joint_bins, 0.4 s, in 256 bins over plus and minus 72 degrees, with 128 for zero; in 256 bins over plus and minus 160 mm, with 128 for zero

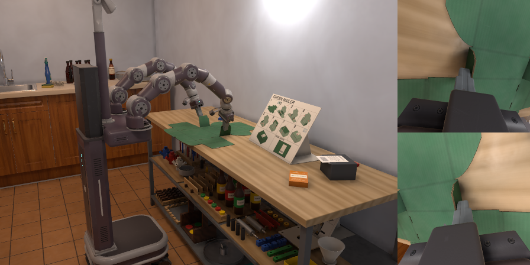R joints 4 49 11 70 30 43 -23, 610 -149 58, 20 33 -92, 0 -94 -34, 0. L joints 3 47 12 71 29 41 -22, 608 146 59, 21 -31 -93, 0 -95 32, 0. Torso joints 633. Base. Camera -478 -1796 602, 46 84 -28, 88 -48 -1

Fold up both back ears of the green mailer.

117 129 128 128 123 125 141 0 118 129 128 127 126 124 139 0 128 128 128 128
